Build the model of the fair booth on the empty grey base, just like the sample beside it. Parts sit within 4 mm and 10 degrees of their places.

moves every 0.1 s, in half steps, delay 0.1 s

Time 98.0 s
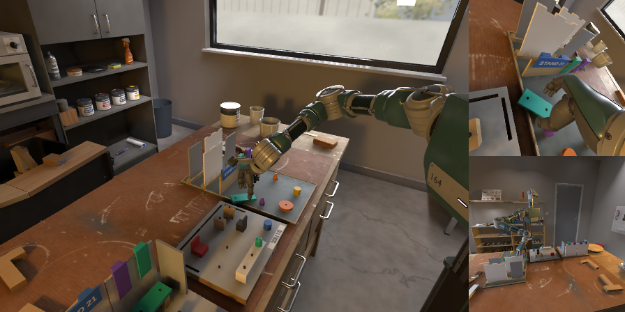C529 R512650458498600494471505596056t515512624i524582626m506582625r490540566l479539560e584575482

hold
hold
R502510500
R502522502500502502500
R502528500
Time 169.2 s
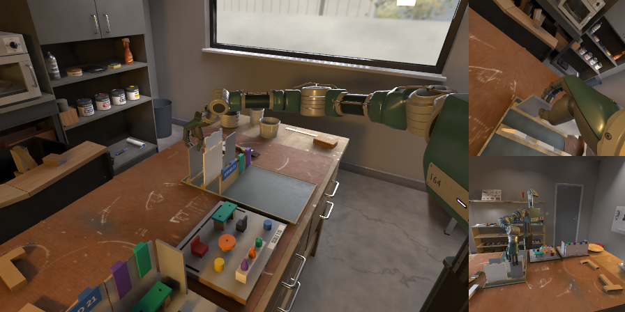C529 R462625492500600499413501550018t515531625i524563625m507563625r490540566l479539559e567571474

Rt500506500i500496500m500494500
Rt500506500i500496500m500494500
Rt500505500i500496500m500494500
Rt500506499i500495500m500494499
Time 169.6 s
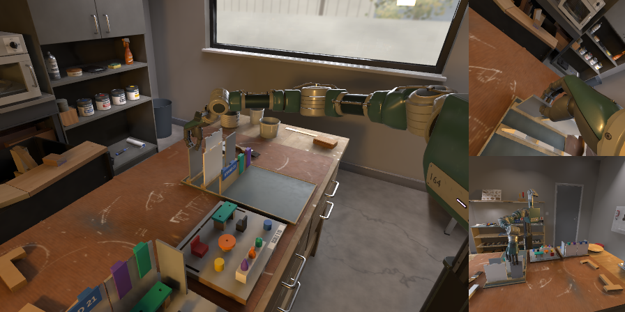C529 R462625492500600499413501550005t515537625i524558625m507556626r490540566l479539559e567571474

Rt500501499i500495500m500499499
R504498498i500495500
Rt500509498i499499499m499496498
Rt501515496i499498498m499493498r500500497l500500498
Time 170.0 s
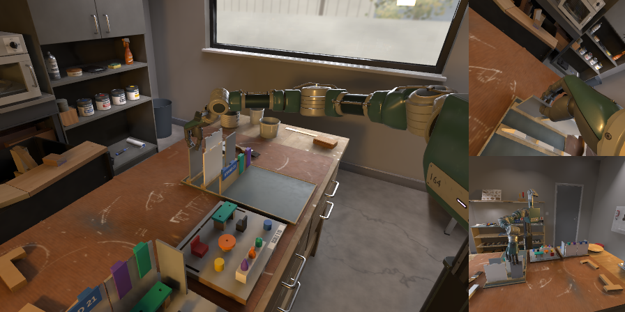C529 R462625492500600499413501550004t515536625i524554626m507555625r490540566l479539559e567571474

Rt502519494i498495497m499492497
Rm499491496r500500497l501500497
Rt501516494i498493497r500500497
Rr500500497l501500498
Rr500500497l500500498
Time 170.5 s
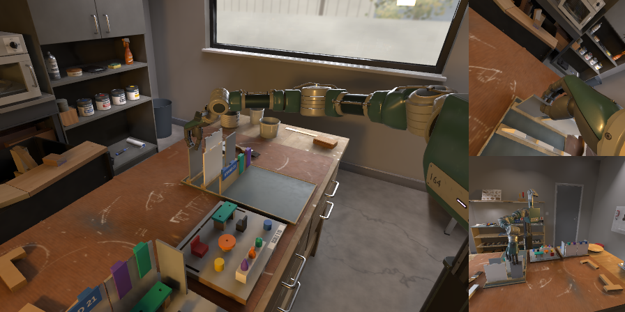C529 R462625492500600499413501550001t515539625i523556625m506555626r490540562l479540556e567571474

hold
Rm500490495r500501497l500500498
Rm500493497r500498499
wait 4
Rm500494497
hold
hold
hold
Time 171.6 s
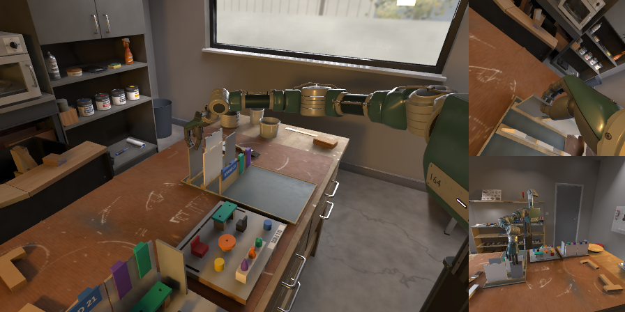C529 R462625492500600499413501550001t515540625i523556625m507556626r490538559l479540553e567571474

hold
R504480496
R503464490500496500500
R507456461500484504500
R514462427499470508500e530488522
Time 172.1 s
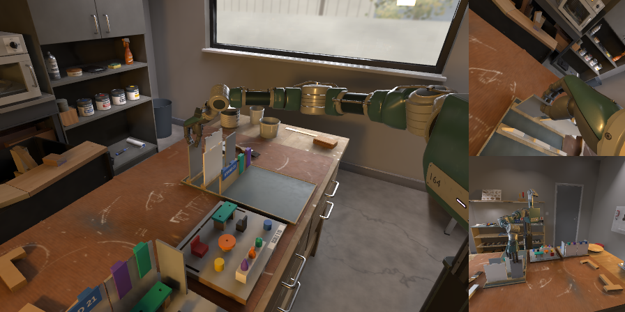C529 R463619489499600499411500545001t515540625i523556625m507556626r490538559l479540553e569569475

R519472406499460510500e530494522
R518480398499456510500e525498516
R516486394499454510500
R518488394497454510500
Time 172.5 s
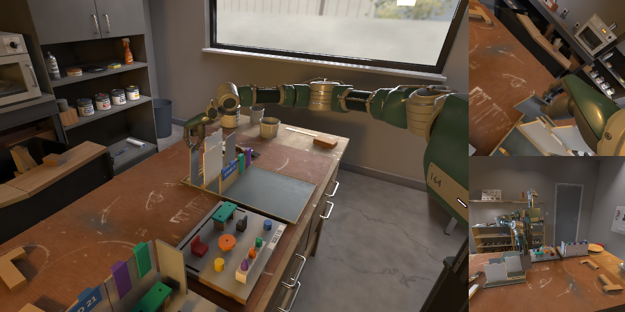C529 R465615471493600498402493520001t515540625i523556625m507556626r490538559l479540553e574568479

R518488394497454510500
R518488394499454510500
R518488394499454510500
R518488394497456510500
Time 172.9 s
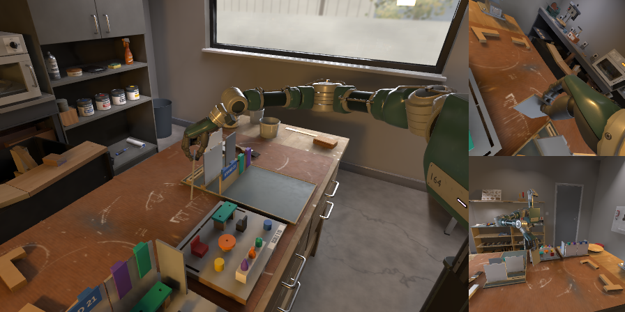C529 R468613448487599494402486486001t515540625i523556625m507556626r490538559l479540553e577569480

R518488396497456510500e487502493
R516488396499454510500
R516486394499454510500
R516488394499454510500
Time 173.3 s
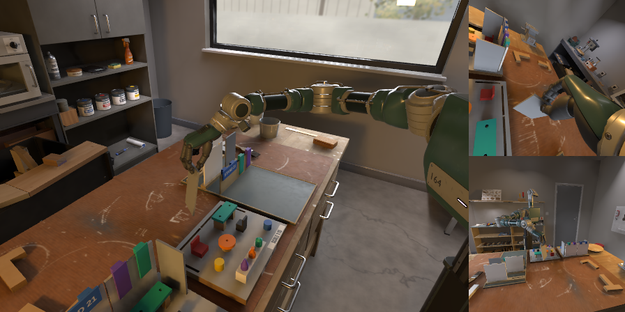C529 R471610423482597487416478451001t515540625i523556625m507556626r490538559l479540553e573571478

R518488396499456510500
R518490396499456510500
R518498396497456510500
R514512403497456510500
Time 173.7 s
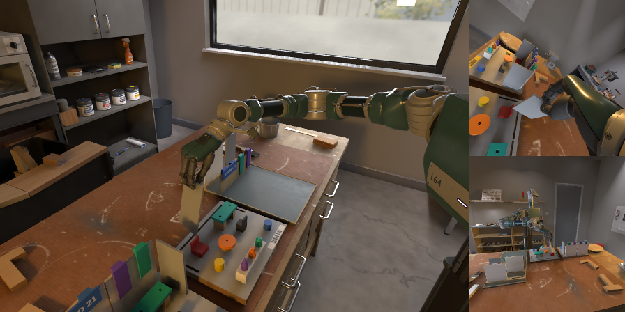C529 R474608404480596481435472429001t515540625i523556625m507556626r490538559l479540553e568574474

R512538421499464508500e471530466
R510558443500476506500
R508556471500488504500
R505540490
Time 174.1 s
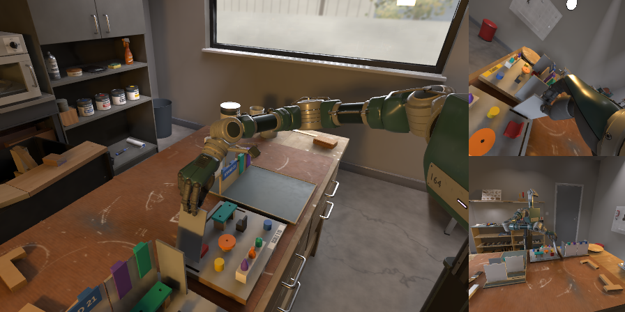C529 R476619388480595475455469416001t515540625i523556625m507556626r490538559l479540553e562582466

R504518498
hold
R502498498
hold
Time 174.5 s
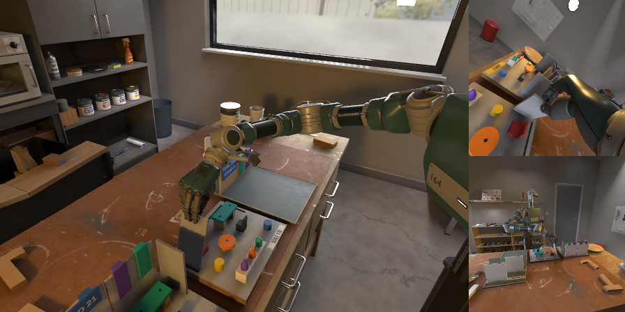C529 R476621388480595475456468416001t515540625i523556625m507556626r490538559l479540553e562583466

hold
hold
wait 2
R502498500
hold
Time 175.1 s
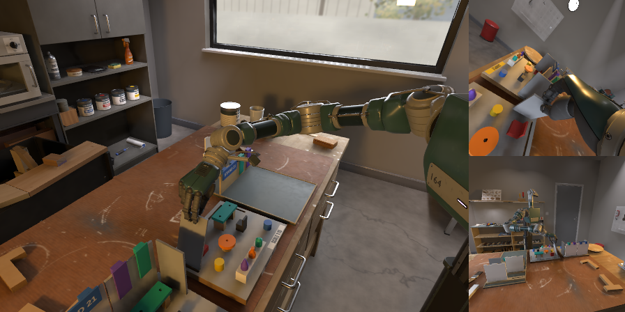C529 R476621388480595475456468416001t515540625i523556625m507556626r490538559l479540553e562583466

hold
hold
R504504498496498506500
R504508500495496510500
R504506502
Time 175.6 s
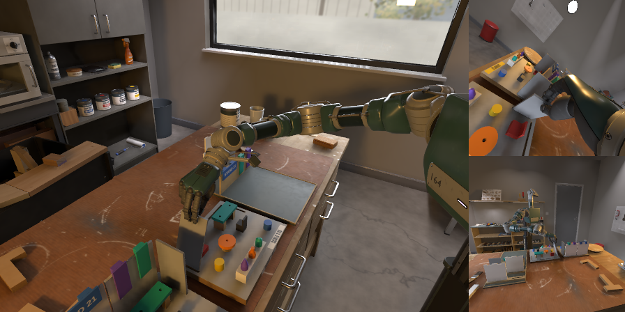C529 R476622388477593473458465416001t515540625i523556625m507556626r490538559l479540553e564585466

R504502502
R504502502
R506502502
R508500501
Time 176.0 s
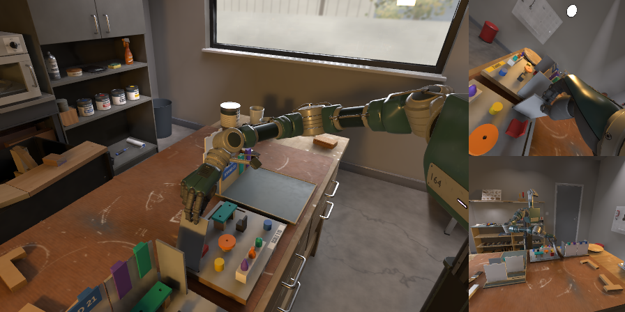C529 R476623389476593472458464416001t515540625i523556625m507556626r490538559l479540553e565585467

R510500497
R505500492502500498500
R499498488506500496500
R491496485509498491500
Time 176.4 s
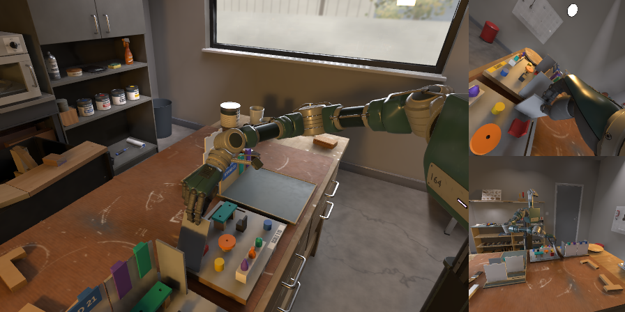C529 R477623389478594474458466416001t515540625i523556625m507556626r490538559l479540553e564585466

R484496481513498487500
R480496477515498485500
R480496475517500487500
R484498473519500488500
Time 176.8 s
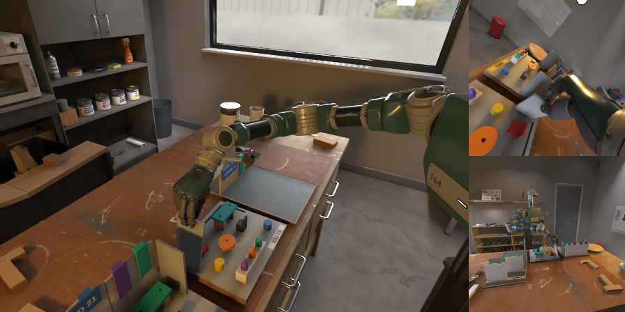C529 R473623385488598483456480413001t515540625i523556625m507556626r490538559l479540553e555582459

R486500471521500490500
R488502471519500490500
R492504477515500493500
R497502486
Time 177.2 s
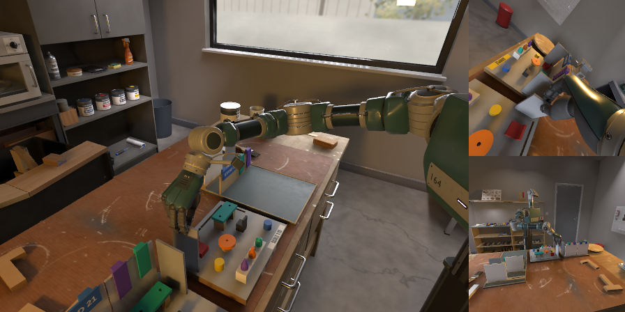C529 R470624380495600497455495411001t515540625i523556625m507556626r490538559l479540553e547578451

hold
hold
hold
hold
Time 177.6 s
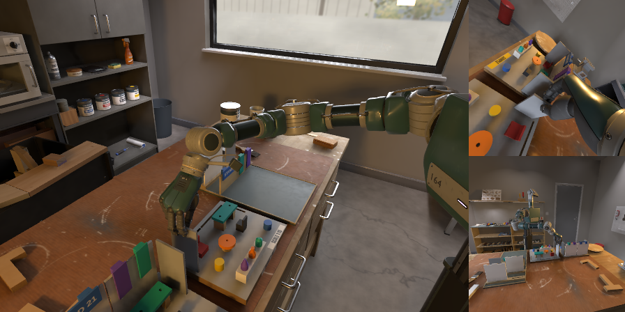C529 R470624380495600497455496411001t515540625i523556625m507556626r490538559l479540553e547578451

Rt499497500i500503500m501503500
Rt499496500
R502500498i499503500m501503500
Rt499496500i500503500m500503500
Rt499499500i499503500m499502500
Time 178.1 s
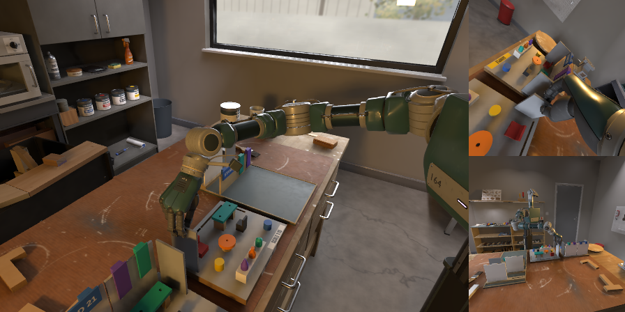C529 R470624380495600497455496411007t514537625i523559625m508559626r490538559l479540553e547578450

Rt499501500i499501501
hold
Ri499499500m499500500
hold
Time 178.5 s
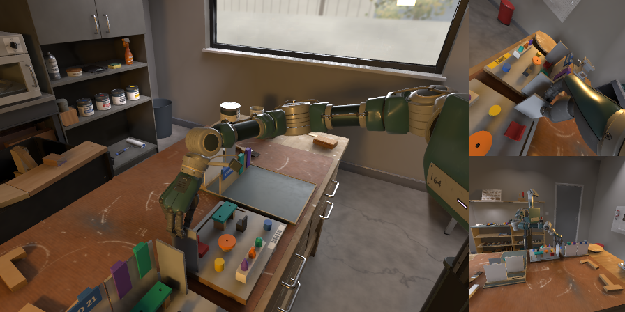C529 R470624379495600497455495411009t513537625i521561626m507561626r490538559l479540553e547578450

hold
Rt502493500i503503500m500503499r500502507l500499504
Rt502492500i503504500m500504499
hold
Rl500500502
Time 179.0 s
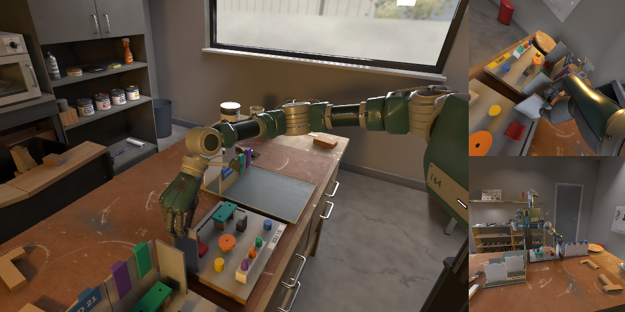C529 R470624379495600497455495411019t515530625i524564625m506564625r490540566l479539557e547578450

Ri500501500
Rl500500502
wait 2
R502498498
hold
R504488498
R504470498
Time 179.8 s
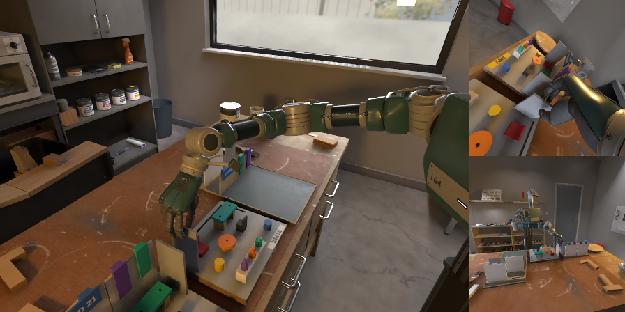C529 R470624379495600497455496411021t515529625i524565625m506565625r490540566l479539559e547577451

R504452506502502500500e497472508
R506438520502508498500
R512444545500516498500
R518468577498526498500
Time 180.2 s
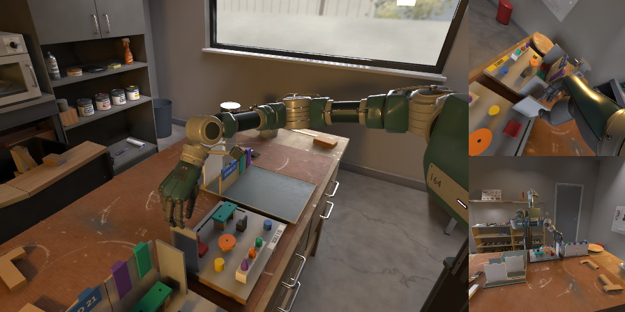C529 R470613383496600498452496412021t515529625i524565625m506565625r490540566l479539559e548571455

R522488597498532500500
R522498603500534500500
R522500599500536498500e557486558
R522502597500536498500e558484554
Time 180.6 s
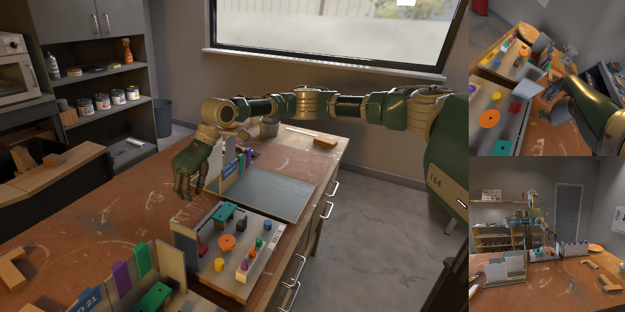C529 R475611404496600498432496426021t515529625i524565625m506565625r490540566l479539559e561569469

R522502599500534498500e560484549
R522502601500534498500e560488543
R522500601500534498500
R522500601500534498500
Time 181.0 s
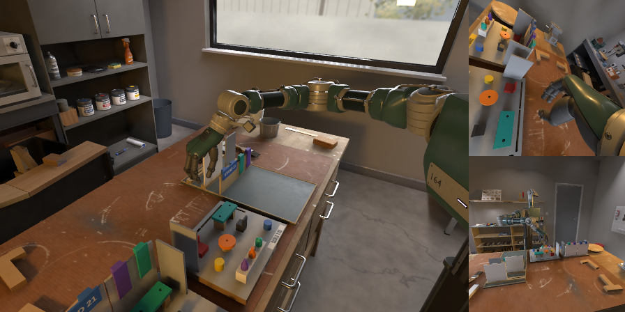C529 R479611426497600499415497447021t515529625i524565625m506565625r490540566l479539559e574566479

R522500601502534498500
R522502599502534498500
R522502599500534500500
R522500601500536500500
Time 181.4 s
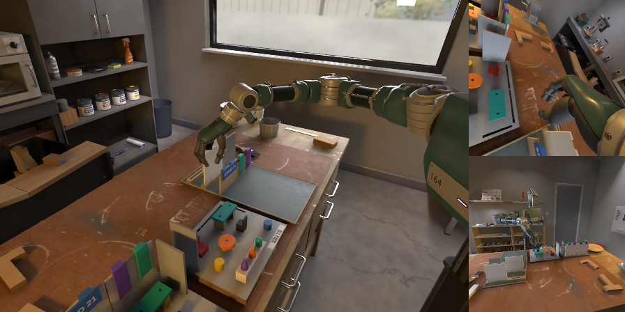C529 R483612448498600500405498470021t515529625i524565625m506565625r490540566l479539559e586564485

R522500601500536498500
R520500601500534498500
R520502601500534498500
R522500601502534500500
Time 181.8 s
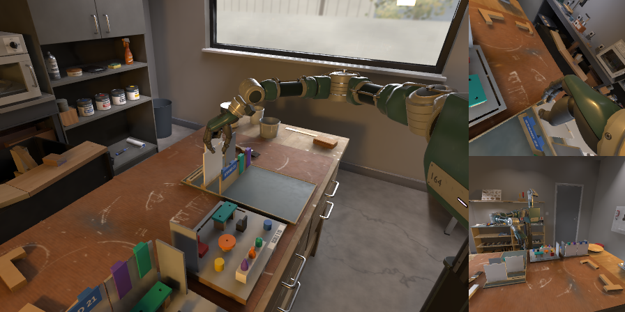C529 R487612467499600499400498492021t515529625i524565625m506565625r490540566l479539559e592562488

R522500599502534500500
R522500599500534498500
R522502601500536498500
R522502601502536500500
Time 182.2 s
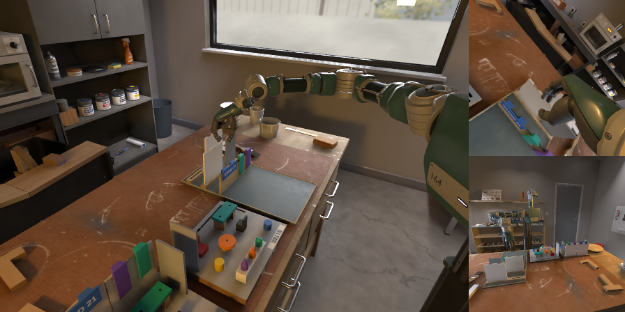C529 R491612490499600499402499518021t515529625i524565625m506565625r490540566l479539559e598560489

R522502597502534500500
R521506591500530498500
R516512571500524498500
R509518543502516500500
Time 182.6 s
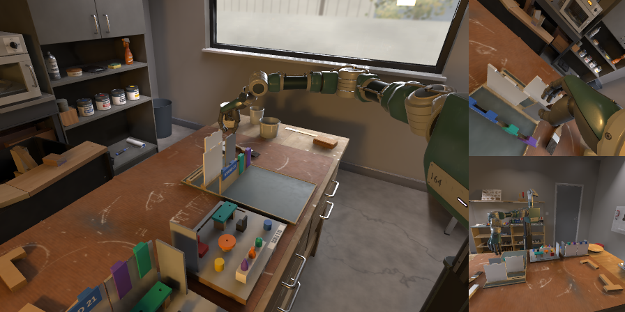C529 R496614513501600499410501544021t515529625i524565625m506565625r490540566l479539559e600560490

R505514518502508500500
R504506504
hold
hold
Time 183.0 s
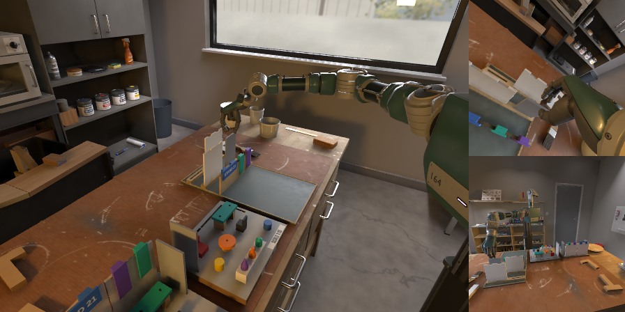C529 R497617518501600500413501549021t515529625i524565625m506565625r490540566l479539559e599560489

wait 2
R504514496500500502500
R504530496
R502536496500500502500
R502530496e494504498
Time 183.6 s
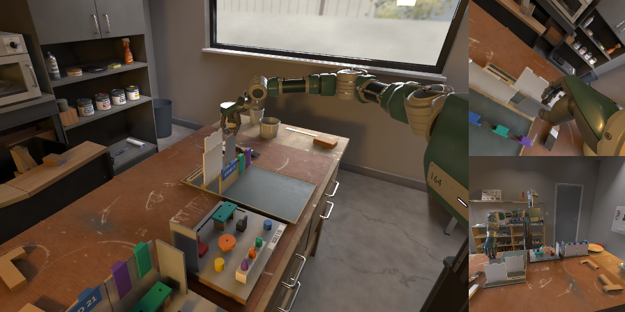C529 R497620517500600499413500549021t515529625i524565625m506565625r490540566l479539559e599561489

R502518498e494498498
R502502498
hold
R504498496
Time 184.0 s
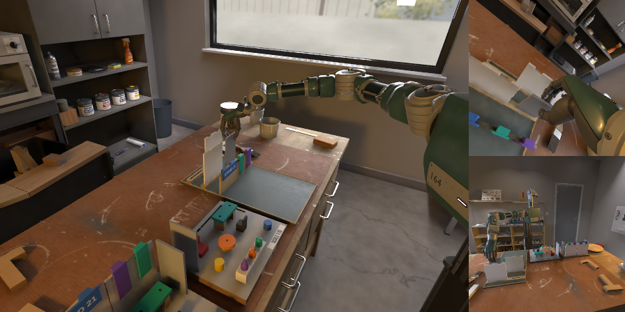C529 R497625517499600499413500549021t515529625i524565625m506565625r490540566l479539559e599561489

Rt500503500i500497500m500498500
Rt500506500i500495500m500496500
Ri500495500m500496500
Rt500505500i500495500m500496500
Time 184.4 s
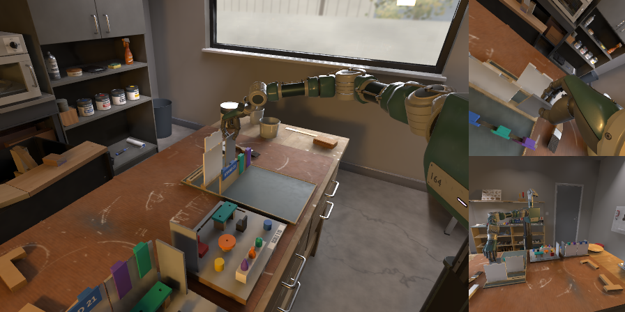C529 R497625517499600499413500549014t515533625i524561625m506562625r490540566l479539559e599561489

Rt500505500i500495500m500496500
Rt500505500i500495500m500496500
Rt500505500i500495500m500495500
Rt500501500i500499500
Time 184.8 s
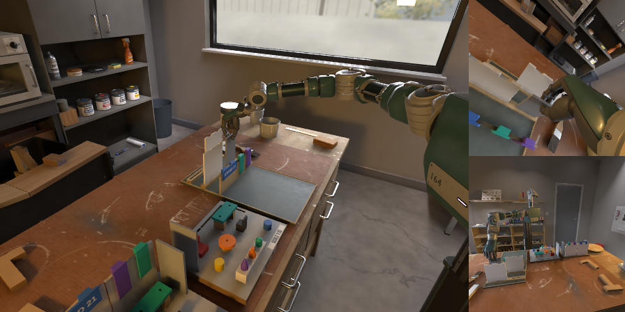C529 R497624517499600499413500549004t515538625i524556626m506557625r490540566l479539559e599561489

Rt500502499i499498499m500499500
Rt500509497i499496498m500499498r500500499
Rt501515495i499493498m500496498r500500497l501501498
Rt502517494i498492497m500494497
Rr500500497l501501497
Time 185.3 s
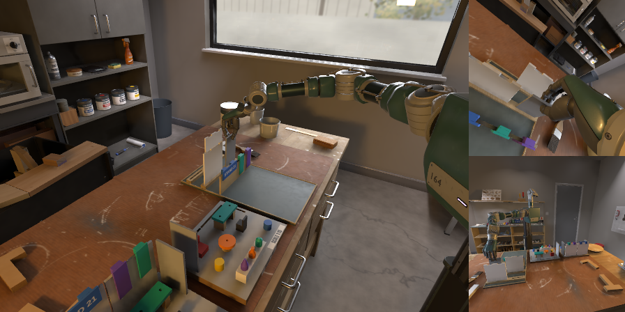C529 R497625517499600499413500549002t515539625i524555626m507556625r490540564l479539558e599561489

Ri498491497m499494497r500500497
Rr500500497l500500498
Rr500500497l500500498
hold
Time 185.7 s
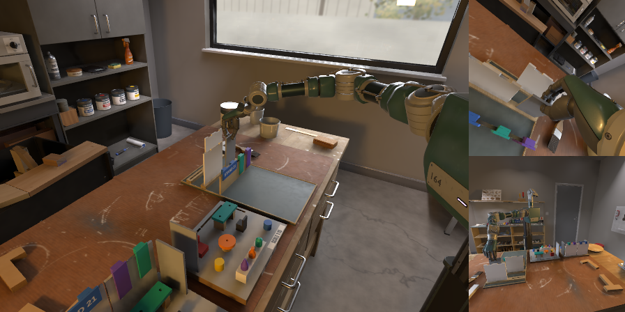C529 R497625517499600499413500549001t515539624i524555626m506556625r491540561l479540555e599561489

Rr500498499l500501498
Ri498494497r500498499
hold
hold
Ri499493498
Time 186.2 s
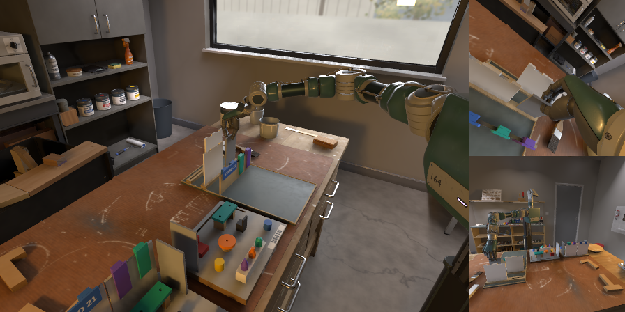C529 R497625517499600499413500549001t515540624i524556625m506556625r491538559l479541553e599561489

hold
hold
hold
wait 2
R502480498
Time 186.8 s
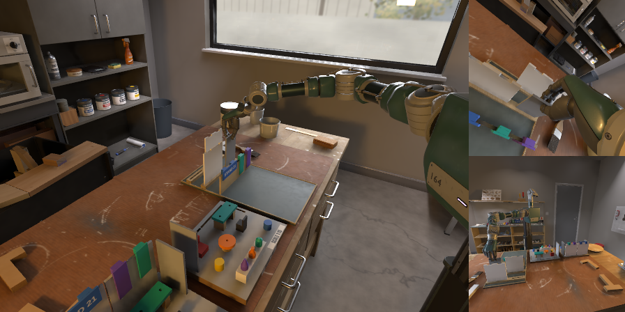C529 R497625517499600499413500549001t515540624i525556626m506556625r491538559l479541553e599561489

R504460496
R504432494
R505412490502496500500
R508404475502490498500
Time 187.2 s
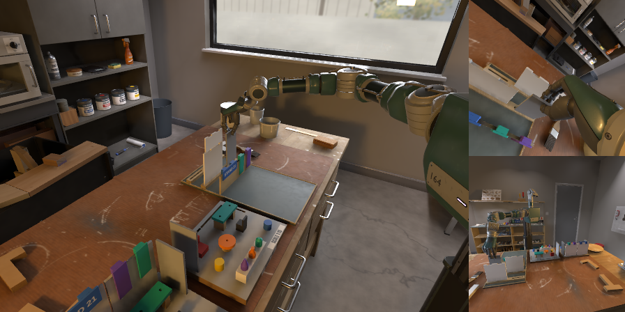C529 R497617517499600500413500549001t515540624i525556626m506556625r491538559l479541553e600559490

R513408459504482498500
R519422438506472496500
R526444420506462494500
R529470405506454494500
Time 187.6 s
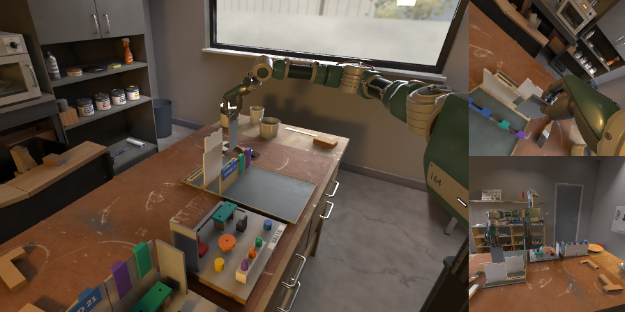C529 R500597507502600503406500534001t515540624i525556626m506556625r491538559l479541553e605555491

R530490397508452493500
R530500395507450491500
R526506394507448491500
R516516394505448490500
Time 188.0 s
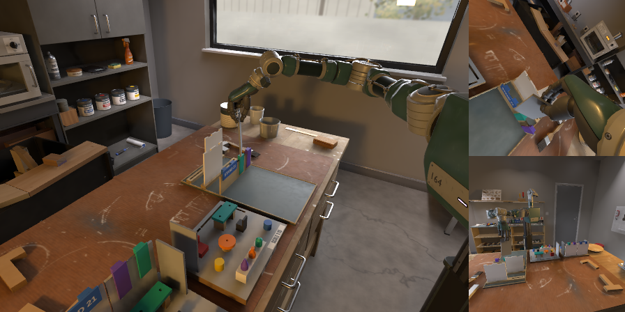C529 R506595486505599510400505498001t515540624i525556626m506556625r491538559l479541553e609554491

R508524395505448488500
R498532398505450488500
R490540400505450488500
R484548405505450486500e433518487
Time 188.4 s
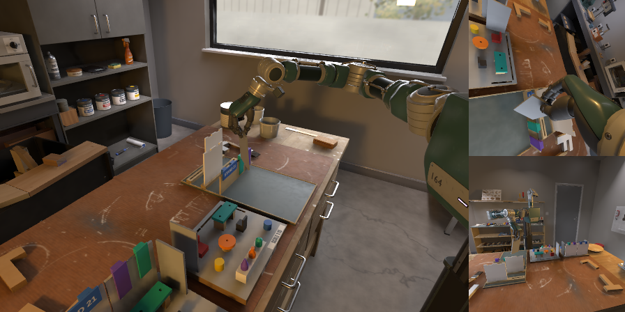C529 R506601465508598517409514461001t515540624i525556626m506556625r491538559l479541553e600558490

R481550409505452486500e424520480
R479548409505454486500
R481552409505454486500
R481548415505454488500
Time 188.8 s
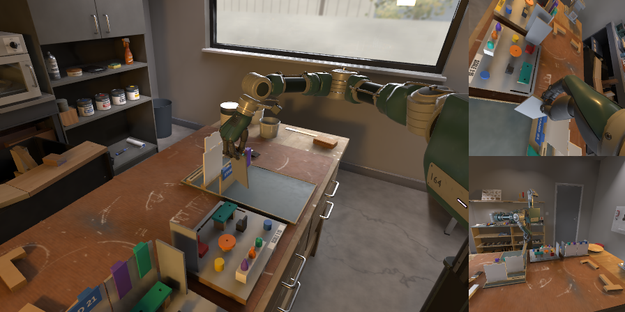C529 R502610448511597524427524436001t515540624i525556626m506556625r491538559l479541553e587561486

R484542423505458490500
R487532441503470492500
R493520460502480494500
R499508482
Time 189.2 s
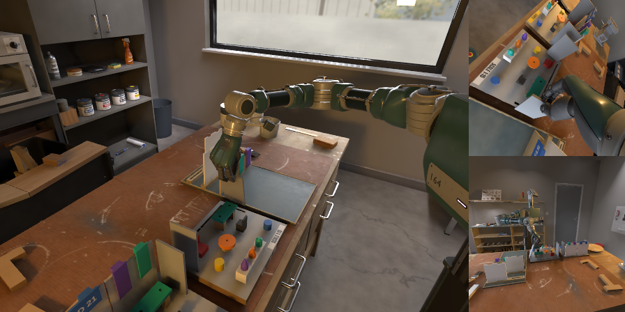C529 R498620431511595530453532418001t515540624i525556626m506556625r491538559l479541553e571567477

R502502494
hold
R502498498
hold
